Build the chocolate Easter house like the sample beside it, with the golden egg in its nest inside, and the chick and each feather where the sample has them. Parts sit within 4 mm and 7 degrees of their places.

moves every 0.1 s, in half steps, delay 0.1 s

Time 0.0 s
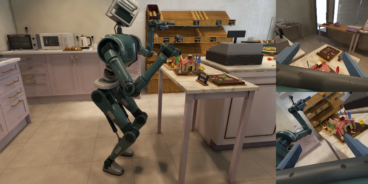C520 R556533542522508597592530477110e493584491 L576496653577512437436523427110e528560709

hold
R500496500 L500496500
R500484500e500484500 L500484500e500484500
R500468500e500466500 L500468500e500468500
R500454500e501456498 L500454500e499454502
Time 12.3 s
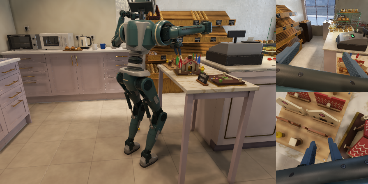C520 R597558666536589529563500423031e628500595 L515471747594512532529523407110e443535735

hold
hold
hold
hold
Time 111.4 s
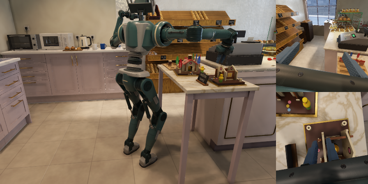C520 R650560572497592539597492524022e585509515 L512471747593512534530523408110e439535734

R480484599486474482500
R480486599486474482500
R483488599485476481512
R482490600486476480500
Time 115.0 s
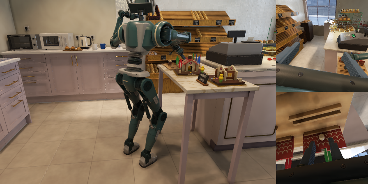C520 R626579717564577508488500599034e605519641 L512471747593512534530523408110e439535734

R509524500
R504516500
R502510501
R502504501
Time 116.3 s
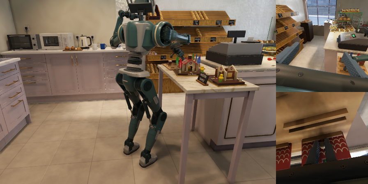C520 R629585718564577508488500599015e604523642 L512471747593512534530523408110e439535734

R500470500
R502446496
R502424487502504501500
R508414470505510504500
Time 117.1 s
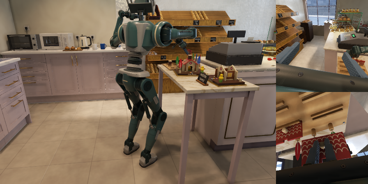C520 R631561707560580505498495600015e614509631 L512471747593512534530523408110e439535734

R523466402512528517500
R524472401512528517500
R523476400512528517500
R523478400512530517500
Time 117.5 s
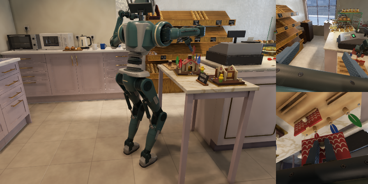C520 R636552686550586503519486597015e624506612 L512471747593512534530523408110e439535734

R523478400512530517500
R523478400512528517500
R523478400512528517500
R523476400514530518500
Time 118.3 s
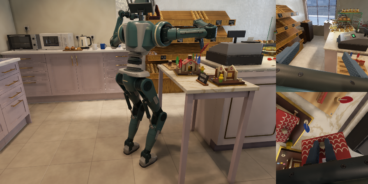C520 R645542643527596504562479576015e627506567 L512471747593512534530523408110e439535734

R523488400512528517500
R523498402512528517500
R523510402512528517500
R523520402512528517500
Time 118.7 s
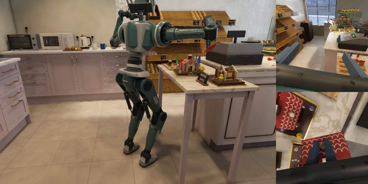C520 R650539621516598509579482558015e619508548 L512471747593512534530523408110e439535734

R523530404512528517500
R521538408513526515500
R521546412511526514500
R520550414511526514500
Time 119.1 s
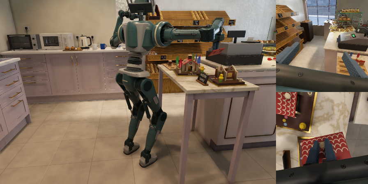C520 R656547597505598517592489536015e605509529 L512471747593512534530523408110e439535734

R520550414511524514500
R519546420511522514500
R516538436508520511500
R511528454505514507500
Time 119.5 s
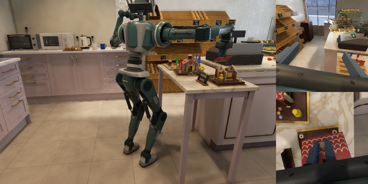C520 R660558579498597525598497518015e598508523 L512471747593512534530523408110e439535734

R508518470505508504500e493506492
R504510482501504503500
hold
hold
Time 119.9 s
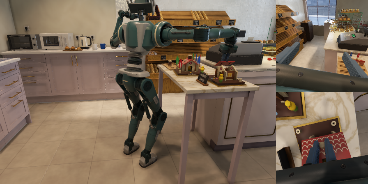C520 R661561573497596527599500513015e597509522 L512471747593512534530524408110e439535734

hold
hold
R501512498
R501522498
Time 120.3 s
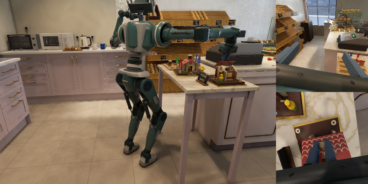C520 R661561573497596527599500513015e597509522 L512471747593512534530523408110e439535734

R501522498
R501518498
R500512500
R500506500500500500515
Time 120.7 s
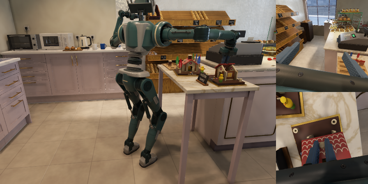C520 R661566573497596527599499513015e597509522 L512471747593512534530523408110e439535734

hold
hold
hold
R499496502
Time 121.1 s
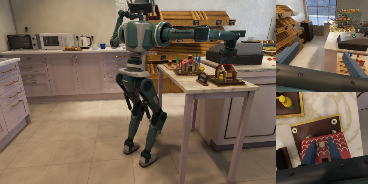C520 R661566573497596527599500513030e597509522 L512471747593512534530523408110e439535734

R496478507503504499500
R493460519503510499500
R485458548504522497500
R478464576506532496500
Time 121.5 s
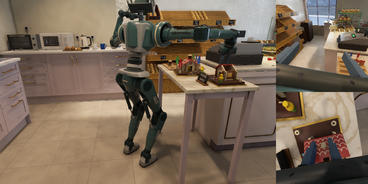C520 R660561576499596528600499507030e596509522 L512471747593512534530523408110e439535734

R475466588507536495500
R474466590507536495500
R474472590507536495500
R475480588509538495504
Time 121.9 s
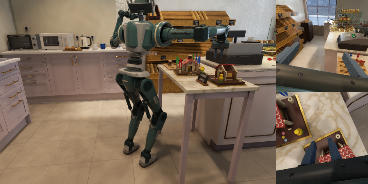C520 R655554593510594532599495484030e597508523 L512471747593512534530523408110e439535734

R475486588509538495500
R475490588507538495500
R475496588507538495500
R475502588509538495500
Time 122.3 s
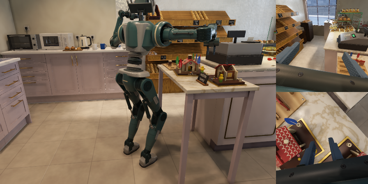C520 R649550615525591532588492453034e606509531 L512471747593512534530523408110e439535734

R475504588509536495500
R473506587507536495500e556504572 Le500502500
R474510585507538495500
R476512586508538493500
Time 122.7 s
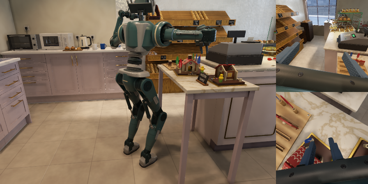C520 R644551632535589529574492434034e616511542 L512471747593512534530524408110e439535734

R474522585509538495500
R474528585509538495500
R472536584507538495500
R472544584507538495500
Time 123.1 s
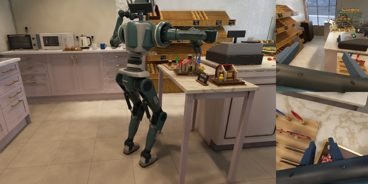C520 R638556651547585523552494415034e626514565 L512471747593512534530523408110e439535734

R472548584507536495500
R473550582507536495500e496528621
R476544571507532495500
R481536557506524496500
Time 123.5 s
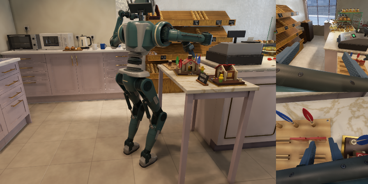C520 R632566669555582512526497404034e628520592 L512471747593513534530524408110e439535734

R486526538505516498500
R491514522503510499500
R497506512
hold
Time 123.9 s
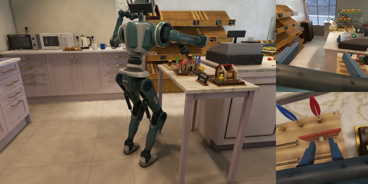C520 R629572678558581507512500401034e625524605 L512471747593512534530523408110e439535734

R500500500500500500500
hold
R500502500
R504518500
R511536501
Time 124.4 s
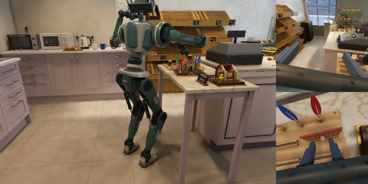C520 R629572679558581507512500401034e625525606 L512471747593512534530523408110e439535734

R513540502
R510538503
R508530502
R506524501
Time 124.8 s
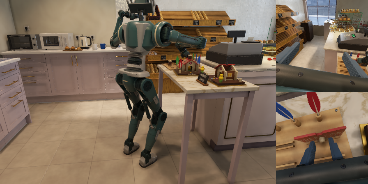C520 R631580679558581507512499401034e624528605 L512471747593512534530523408110e439535734

R506516501
R504510500
hold
R500502500
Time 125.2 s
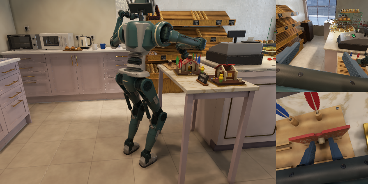C520 R632584679558581507512500401034e624530605 L512471747593512534530523408110e439535734

R500500500500500500478
hold
R500500500
hold
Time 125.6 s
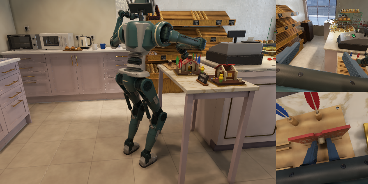C520 R633584679558581507512500401016e624530605 L512471747593512534530523408110e439535734

R500498500
R500482496
R502460487497496501500
R508444466493488505500
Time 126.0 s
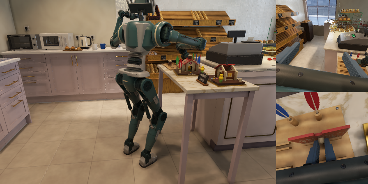C520 R633583679558581507512499401014e624529605 L512471747593512534530523408110e439535734

R516436445489482508500
R517430433488478512500
R517426428486476511500
R518426427486476511500e507452419
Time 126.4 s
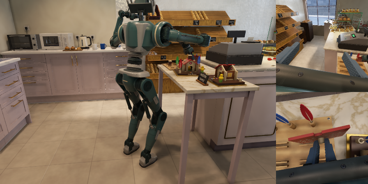C520 R635569669553585508525494403014e628521592 L512471747593512534530523408110e439535734

R518428427486476511500e501450420
R519432425485476513500e495462424
R519438420483476512500e491476424
R522450415483472512500e482478422
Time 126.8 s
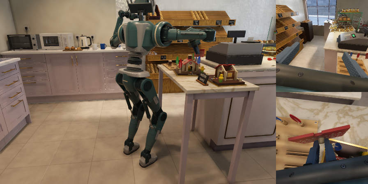C520 R639554652544590507543487411014e628512575 L512471747593512534530523408110e439535734

R522466410482470514500e477484420
R523478409482472514500e474490425
R523488409482472514500
R523498409482470514500
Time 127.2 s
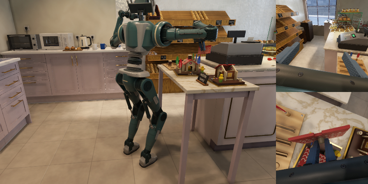C520 R644545633533594504562481424014e624508557 L512471747593512534530523408110e439535734

R523504409482470514500
R523508409480470513500
R521510408480470513500
R522512406482470514500
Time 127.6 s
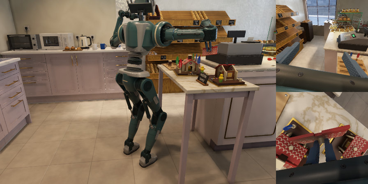C520 R649546613523597497580479443014e617509543 L512471747593512534530523408110e439535734

R523512407482470514500
R523510407482470514500
R523510409482470514500
R523510407480470513500
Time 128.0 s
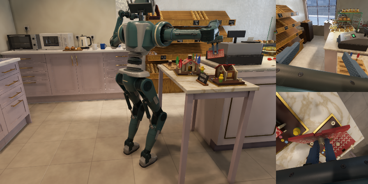C520 R654548589513598487593483468014e608509532 L512471747593512534530523408110e439535734

R523508407480470513500
R523508407482470514500
R523510407482470514500
R523512407482470514500
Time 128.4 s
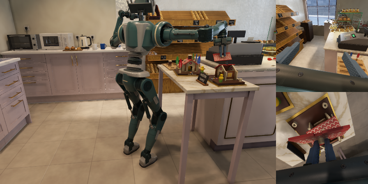C520 R659550571508597477599489489014e605509529 L512471747593512534530523408110e439535734

R522518410483472512500
R518528431487478509500
R511536454490484506500
R506534478
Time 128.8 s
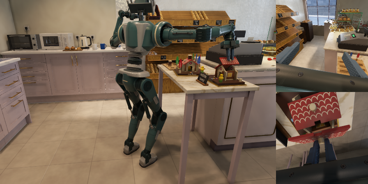C520 R664556551505594466599499511014e601509525 L512471747593512534530523408110e439535734

R503526495
R500514500
hold
hold
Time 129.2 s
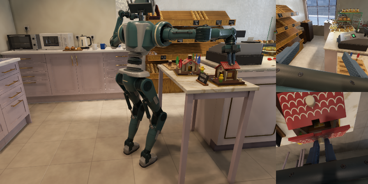C520 R664560549505594465599500513014e600509525 L512471747593512534530523408110e439535734

hold
hold
R499498502
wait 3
R500510500
R498522499499500502500
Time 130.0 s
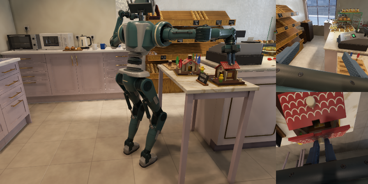C520 R664560550505594465599499513014e600509525 L512471747593512534530523408110e439535734

R498524499
R499518502
R499512502
R502506501500500500516
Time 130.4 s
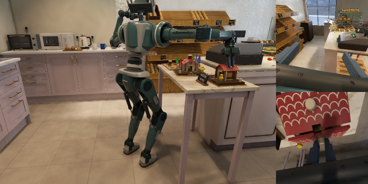C520 R664565550504594465599501513014e601509525 L512471747593512534530523408110e439535734

hold
R500500500
hold
R499496502
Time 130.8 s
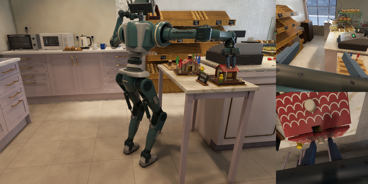C520 R664566550504594465599501513030e601509525 L512471747593512534530523408110e439535734

R496478509
R489456522503500499500
R475444546507500499500
R462442568513500502500
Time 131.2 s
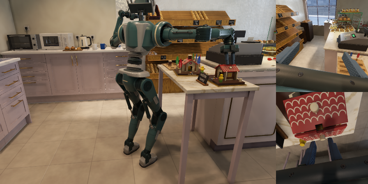C520 R662559553505594466599500513030e601509525 L512471747593512534530523408110e439535734

R453448582514500503500
R451458587514500503522
R448468593516500503500
R447476594516502503500
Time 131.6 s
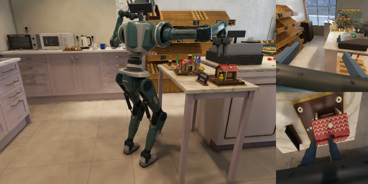C520 R651548574503598478599500513040e604509528 L512471747593512534530523408110e439535734

R444484595516502503500
R443492597519500503500
R445498598519500503500
R445502598518500504500e527498531
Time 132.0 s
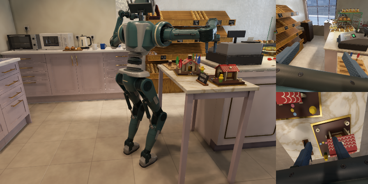C520 R640545593502599490599499512052e607509532 L512471747593512534530523408110e439535734

R445506598518500504500e528494534 Le504502502
R443508597519500503500
R444508595517500502500
R446508596517500502500
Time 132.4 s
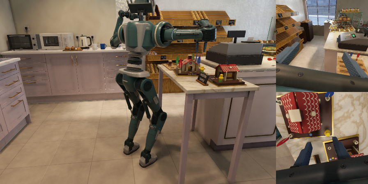C520 R628547614500600503599500512052e614509539 L512471747593512534530523408110e439535734

R445508598519502503500
R443510597519502503500
R444514595519500503500
R446516596517500502500
